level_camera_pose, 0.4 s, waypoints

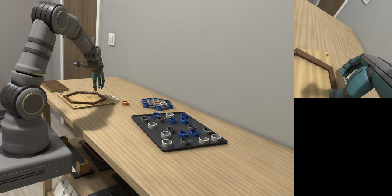R -216 319 1177, 0 100 3, 22 -3 97, 41, tips 13 13 104, 17 66 106, 3 66 105. Base. Camera 374, 3 28 96, 100 -10 0
R446580544500600503522497597041t500500500i500500500m500500500 B500500500

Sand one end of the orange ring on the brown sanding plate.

R483584528500600500547500588041m500501500
